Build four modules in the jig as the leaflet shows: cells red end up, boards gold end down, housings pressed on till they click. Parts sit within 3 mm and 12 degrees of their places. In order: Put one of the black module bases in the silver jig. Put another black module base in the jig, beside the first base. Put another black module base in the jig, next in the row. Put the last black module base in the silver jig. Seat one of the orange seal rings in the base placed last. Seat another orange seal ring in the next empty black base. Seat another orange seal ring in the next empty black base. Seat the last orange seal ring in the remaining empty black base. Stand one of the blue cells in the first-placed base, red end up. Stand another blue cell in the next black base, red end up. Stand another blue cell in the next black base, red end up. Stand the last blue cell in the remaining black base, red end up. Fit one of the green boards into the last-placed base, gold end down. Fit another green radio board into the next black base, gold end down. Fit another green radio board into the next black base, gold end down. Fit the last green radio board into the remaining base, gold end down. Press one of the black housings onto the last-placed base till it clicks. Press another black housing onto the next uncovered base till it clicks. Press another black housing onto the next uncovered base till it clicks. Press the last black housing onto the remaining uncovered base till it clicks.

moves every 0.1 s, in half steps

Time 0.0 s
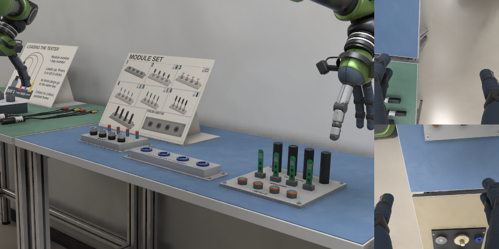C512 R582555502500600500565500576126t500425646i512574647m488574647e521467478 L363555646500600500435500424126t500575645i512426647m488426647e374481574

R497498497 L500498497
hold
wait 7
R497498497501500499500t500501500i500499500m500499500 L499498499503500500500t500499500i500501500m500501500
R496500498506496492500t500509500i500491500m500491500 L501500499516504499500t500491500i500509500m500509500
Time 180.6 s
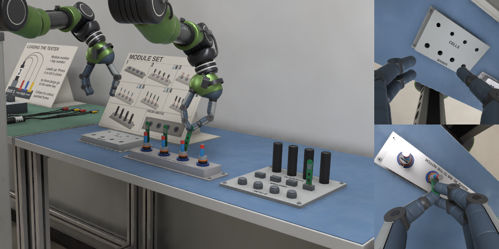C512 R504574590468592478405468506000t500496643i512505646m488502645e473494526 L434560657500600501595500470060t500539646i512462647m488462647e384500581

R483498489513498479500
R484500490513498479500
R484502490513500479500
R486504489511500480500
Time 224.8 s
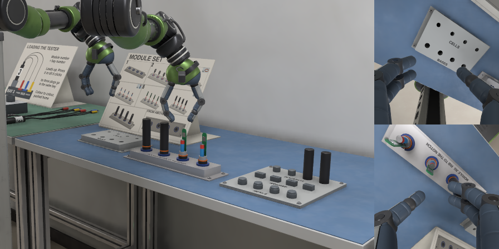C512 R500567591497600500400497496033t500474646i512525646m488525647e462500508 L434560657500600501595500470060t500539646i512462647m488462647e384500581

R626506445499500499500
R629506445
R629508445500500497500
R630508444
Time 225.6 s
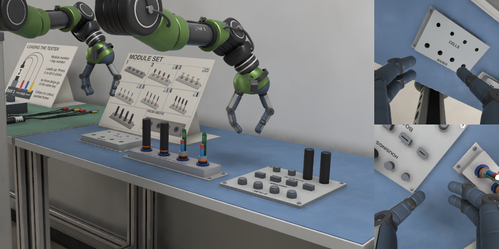C512 R543570574498600500400497496033t500474646i512525646m488525647e471499508 L434560656500600501595500470060t500539646i512462647m488462647e384500581

R629508445501500496500
R629508445
R626508445
R617508448500500497500
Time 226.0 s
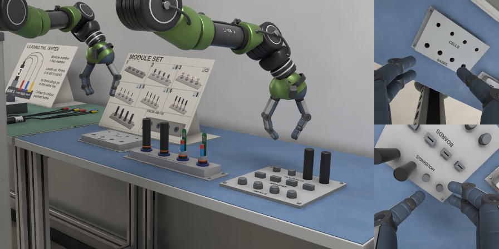C512 R564572565498600500400498496033t500474646i512525646m488525647e480497511 L434560656500600501595500470060t500539646i512462647m488462647e384500581

R602510455
R572514468
R542516480
R518512490
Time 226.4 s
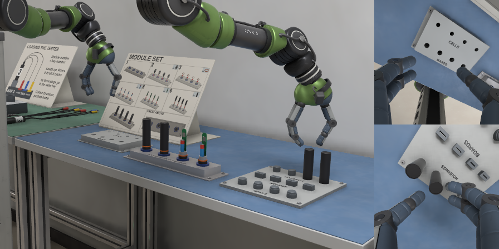C512 R576575560499600500400499496033t500474646i512525646m488525647e489494513 L434560656500600501595500470060t500539646i512462647m488462647e384500581

hold
hold
hold
hold
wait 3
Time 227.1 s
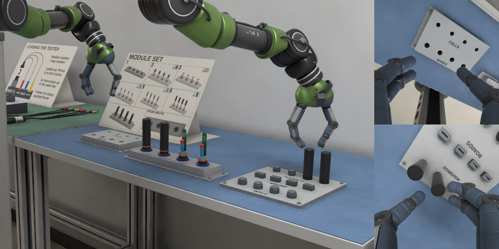C512 R577575560499600500400499496033t500474646i512525646m488525647e490494514 L434560656500600501595500470060t500539646i512462647m488462647e384500581

R497510500
R497522500
R497530500
R499530499
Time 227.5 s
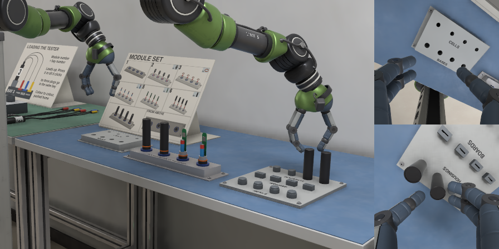C512 R577579560499600500400499496033t500474646i512525646m488525647e491493514 L434560656500600501595500470060t500539646i512462647m488462647e384500581

R499524499
R499518499
hold
hold
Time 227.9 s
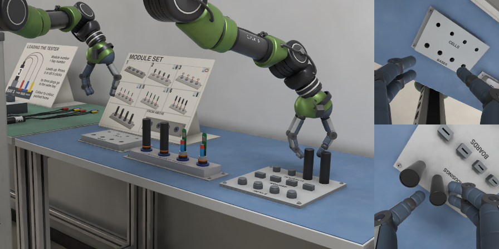C512 R577582560499600500400499496033t500474646i512525646m488525647e492492515 L434560656500600501595500470060t500539646i512462647m488462647e384500581

hold
Rt500504500i500496500m500496500
Rt500505500m500495500
Rt500505500i500495500m500495500
Rt500505500i500495500m500495500
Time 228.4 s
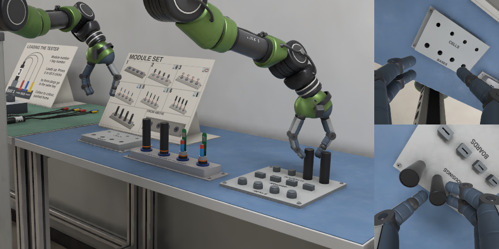C512 R577582560499600500400499496024t500479646i512521646m488520647e492492515 L434560656500600501595500470060t500539646i512462647m488462647e384500581

Rt500505500i500496500m500495500
Rt500505500i500495500m500495500
Rt500505500i500495500m500495500
Rt500500499i500501500m500498500
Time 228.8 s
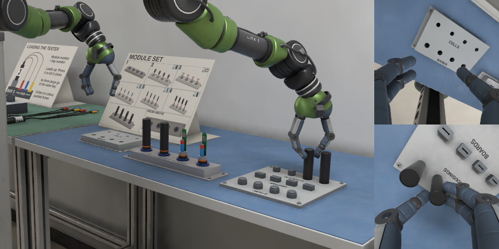C512 R577582560499600500400499496017t500482646i512517647m488516647e492492515 L434560656500600501595500470060t500539646i512462647m488462647e384500581

Rt500505498i500497499m500496499
Rt500510496i500493497m500493497
Rt500512496i500491497m500492497
Rt500509497i500493498m500493497
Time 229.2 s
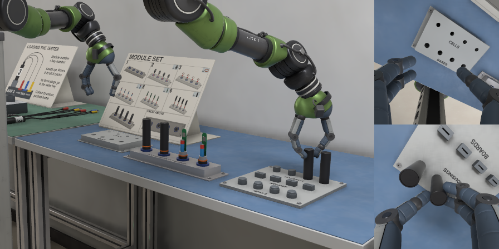C512 R577582560499600500400499496015t500484645i512517646m488515647e492492515 L434560656500600501595500470060t500539646i512462647m488462647e384500581

Ri500492497
hold
hold
R499490499
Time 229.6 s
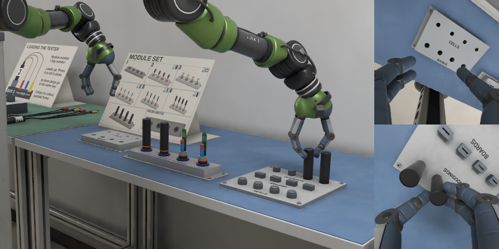C512 R577582560499600500400499496015t500484645i512517646m488515646e492492515 L434560656500600501595500470060t500539646i512462647m488462647e384500581

R499480499
R497466497
R494456500
R479446504
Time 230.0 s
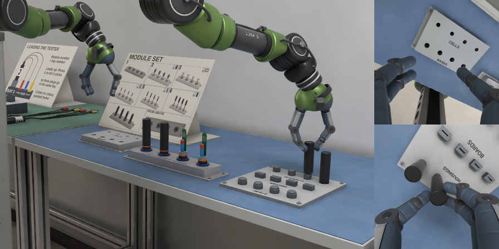C512 R576577560500600500400500496015t500484645i512517646m488515646e491493514 L434560656500600501595500470060t500539646i512462647m488462647e384500581

R456442513
R424446523
R398452531t500509496m500492497
R381460537499500501500t500511496i500491497m500491497
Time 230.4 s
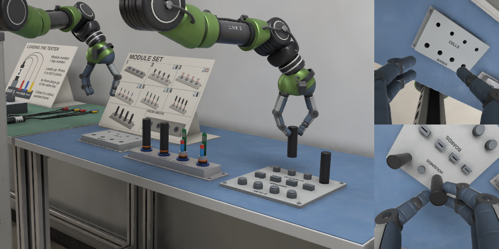C512 R564568564500600500400500496015t500484645i512517646m488515646e481497510 L434560656500600501595500470060t500539646i512462647m488462647e384500581

R374462541t500512495i500489496m500490496
R371464541
R371466541500500503500
R373466539m500491497
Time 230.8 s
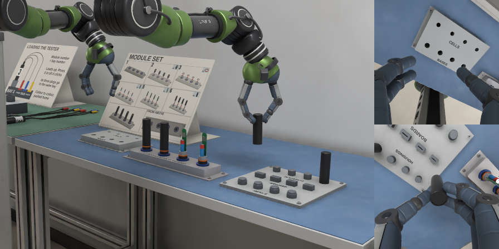C512 R543562571500600500400500496014t500484645i512517646m488515646e470500506 L434560656500600501595500470060t500539646i512462647m488462647e384500581

R373466540
R373466540500500503500
R373466540
R373466542
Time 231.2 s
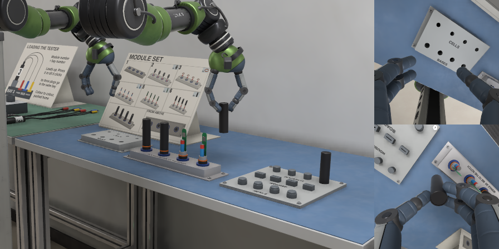C512 R522556578499600500400499496014t500485645i512517646m488515646e464501502 L434560656500600501595500470060t500539646i512462647m488462647e384500581

R374470541500500503500
R383478538
R397490532
R425506521
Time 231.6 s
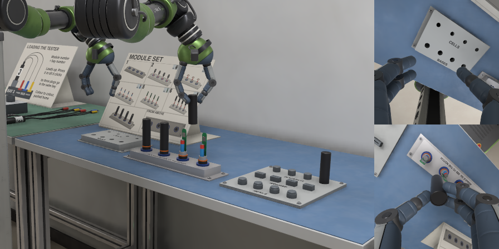C512 R503553584499600500400499496014t500485645i512517646m488515646e462501500 L434560657500600501595500470060t500539646i512462647m488462647e384500581

R453516513500500503500
hold
R493508501
hold
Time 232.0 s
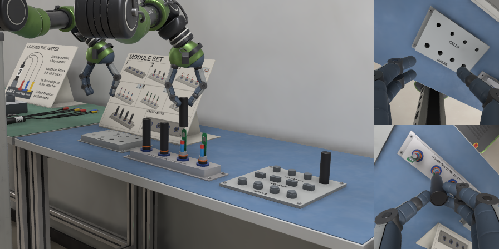C512 R499555585498600499400498496014t500485645i512517646m488515646e461501501 L434560657500600501595500470060t500539646i512462647m488462647e384500581

hold
hold
R500506497500500503500
R500516497
R500532497500500503500
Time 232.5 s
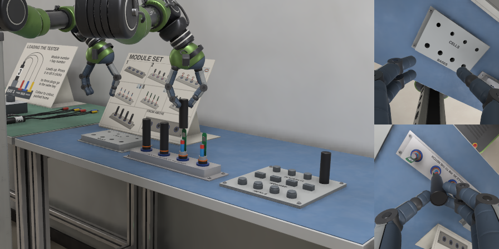C512 R499557585496600499400496496014t500485645i512517646m488515646e461501501 L434560656500600501595500470060t500539646i512462647m488462647e384500581

R500546500
R500558500
R500562497
R499556496t500511496
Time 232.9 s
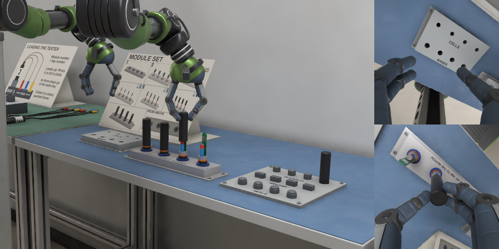C512 R500566585496600499400496496014t500485645i512517646m488515646e462501502 L434560657500600501595500470060t500539646i512462647m488462647e384500581

R499544496
R499526499
hold
hold
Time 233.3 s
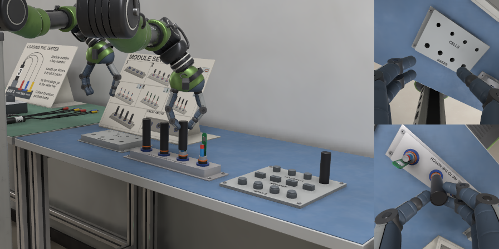C512 R499571585496600499400496496014t500485645i512517646m488515646e462501502 L434560656500600501595500470060t500539646i512462647m488462647e384500581

hold
hold
hold
hold
R501498496
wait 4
R499500499
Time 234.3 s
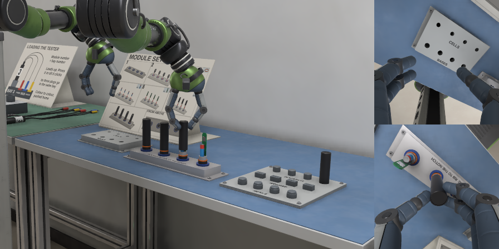C512 R500571585496600499400496496014t500485645i512517646m488515646e462501502 L434560656500600501595500470060t500539646i512462647m488462647e384500581

R499504499
R499506499
hold
R500504497
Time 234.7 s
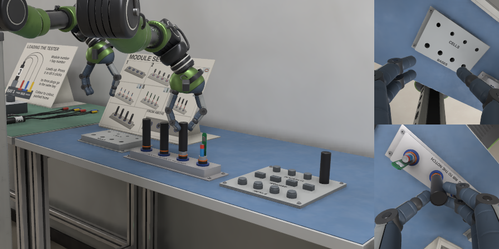C512 R500572585496600499400496496014t500485645i512517646m488515646e462501502 L434560657500600501595500470060t500539646i512462647m488462647e384500581

R500504497
R500506497
R499508499
R499512499
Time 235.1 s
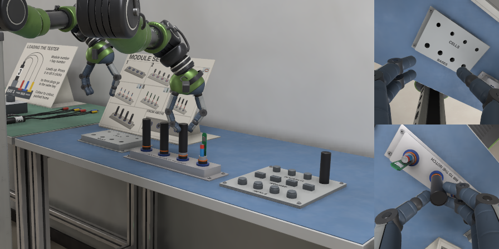C512 R500573585496600499400496496014t500484645i512517646m488515646e462501503 L434560656500600501595500470060t500539646i512462647m488462647e384500581

R499514499
R500510497
R500508497
R500508497t500509497
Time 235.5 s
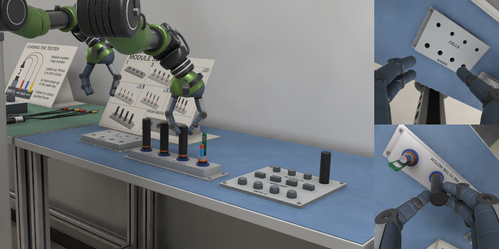C512 R500575585496600500400496496014t500484645i512517646m488515646e462501503 L434560657500600501595500470060t500539646i512462647m488462647e384500581

Rt500510497i500488496
Rm500490496
R500498497
hold
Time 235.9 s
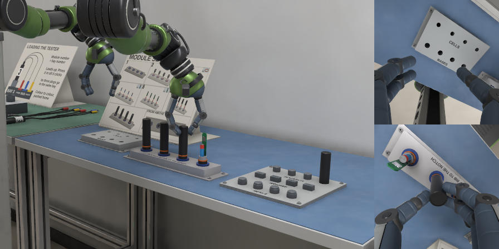C512 R500575585496600500400496496014t500484645i512516646m488514646e462501503 L434560656500600501595500470060t500539646i512462647m488462647e384500581

hold
hold
hold
hold
R499500496t500506498i500495498m500496498
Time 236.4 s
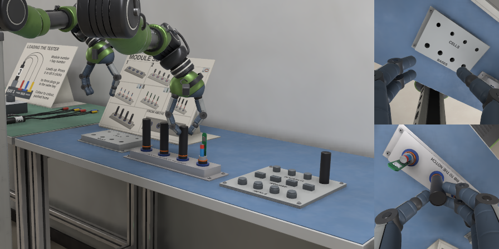C512 R500574585496600499400496496014t500484645i512516646m488514646e462501503 L434560656500600501595500470060t500539646i512462647m488462647e384500581

Rt500501500i500499500m500499500
Rt500498500i500502500m500502500
Rt500497500i500503500m500502500
Rt500496500i500504500m500504500
Rt500494500i500505500m500506500
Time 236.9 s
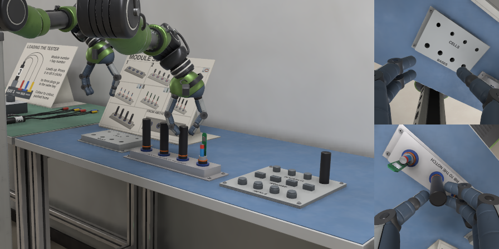C512 R500575585496600499400496496022t500480645i512520646m488518646e462501503 L434560657500600501595500470060t500539646i512462647m488462647e384500581

Rm500506500
Rt500497500i500502500
hold
hold
R499496499
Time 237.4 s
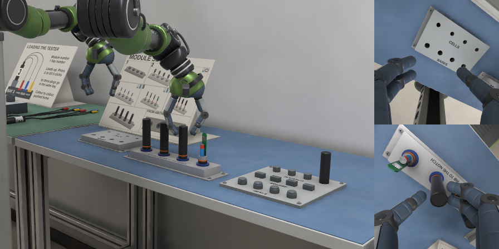C512 R500575585496600499400496496030t500476646i512523646m488523646e462501503 L434560657500600501595500470060t500539646i512462647m488462647e384500581

R499488499
R499476499
R500464497
R510460493t500498500i500502500m500502500
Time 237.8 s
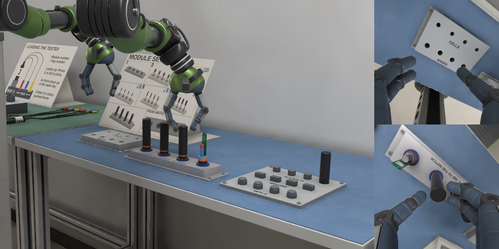C512 R500571585496600500400496496030t500476646i512523646m488523646e462501502 L434560657500600501595500470060t500539646i512462647m488462647e384500581

R528462486
R554472477
R583486468
R605498458
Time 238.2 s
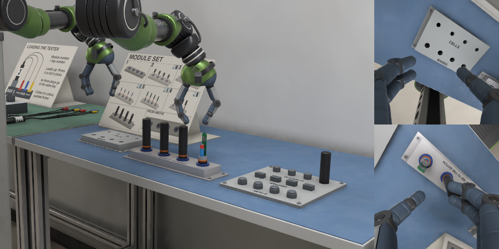C512 R509567581496600500400496496033t500474646i512525646m488525646e462501501 L434560656500600501595500470060t500539646i512462647m488462647e384500581

R619506452500500497500
R622508449
R623508448
R623508448
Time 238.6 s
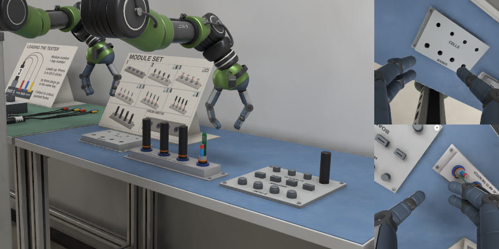C512 R529568574496600500400496496033t500474646i512525646m488525646e465501502 L434560656500600501595500470060t500539646i512462647m488462647e384500581

R623510448500500497500
R624508449500500494500
R624508449
R624508449
